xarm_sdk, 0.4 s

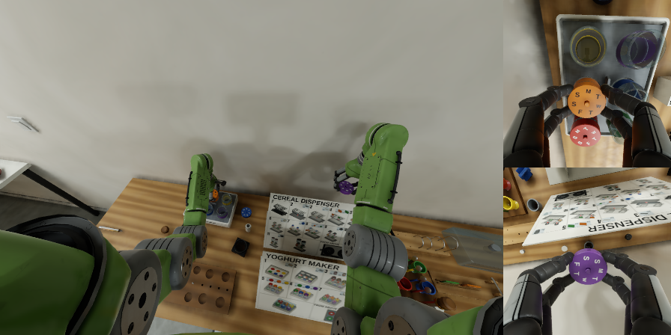R 533 -301 320, 1 0 -100, 13 99 0, 39, tips 19 -26 146, 18 29 146, -18 29 146, -18 -26 146. L 535 294 100, 0 0 -100, -100 4 0, 37, tips 20 26 146, 18 -27 146, -18 -28 146, -18 27 146. Base. Camera 111 13 882, 63 10 -77, 16 -99 0
right.set_servo_cartesian([533.4, -300.6, 320.1, 179.9, 0.3, 172.4])
right.set_gripper_position(262)
right.move_thumb(19.1, -25.7, 145.6)
right.move_index(18.4, 29.1, 145.8)
right.move_middle(-18.4, 28.6, 145.8)
right.move_ring(-18.4, -25.9, 145.8)
left.set_servo_cartesian([535.3, 293.6, 99.6, 180.0, 0.0, -92.2])
left.set_gripper_position(253)
left.move_thumb(19.5, 26.2, 145.6)
left.move_index(18.4, -27.3, 145.6)
left.move_middle(-18.4, -28.1, 145.8)
left.move_ring(-18.4, 27.5, 145.5)
base.move(0.0, 0.0, 0.0)

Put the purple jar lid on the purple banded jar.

right.set_servo_cartesian([533.1, -300.7, 320.2, 179.9, 0.3, 172.4])
right.set_gripper_position(163)
right.move_thumb(18.6, 3.9, 132.4)
right.move_index(22.4, -13.9, 125.8)
right.move_middle(-14.4, -14.4, 124.8)
right.move_ring(-14.4, 15.1, 125.8)
left.set_servo_cartesian([534.9, 293.4, 95.1, 180.0, 0.1, -91.7])
left.set_gripper_position(179)
left.move_thumb(19.5, 27.2, 145.5)
left.move_index(18.4, -27.4, 146.7)
left.move_middle(-18.4, -28.2, 146.8)
left.move_ring(-18.4, 27.6, 146.6)
base.move(0.0, 0.1, 0.0)
